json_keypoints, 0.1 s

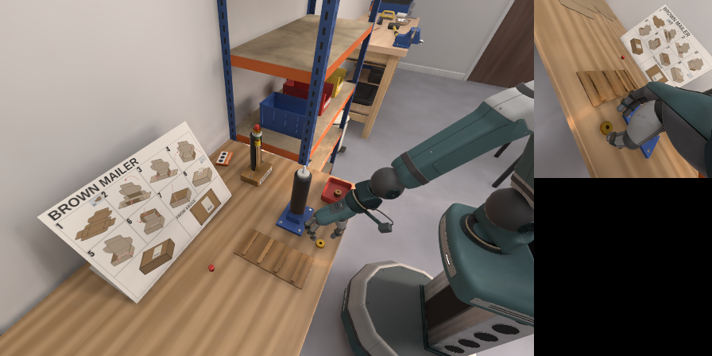R 498 171 838, 0 0 -100, 94 33 0, 42, tips 15 18 124, 24 75 125, 6 75 125. Base. Camera 526 598 1440, 24 -68 -70, -93 -36 3
{"arm": {"points": [497.8, 170.4, 958.0, 468.7, 160.5, 837.9, 527.4, 181.0, 838.1], "thumb": [15.0, 17.9, 124.0], "index": [23.9, 74.7, 125.2], "middle": [6.5, 75.5, 125.1]}, "base": [0.0, 0.0, 0.000]}

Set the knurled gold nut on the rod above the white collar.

{"arm": {"points": [497.9, 170.5, 953.9, 468.7, 160.6, 833.8, 527.5, 181.1, 834.0], "thumb": [15.1, 17.7, 124.2], "index": [23.9, 74.8, 125.2]}, "base": [0.1, 0.0, 0.000]}
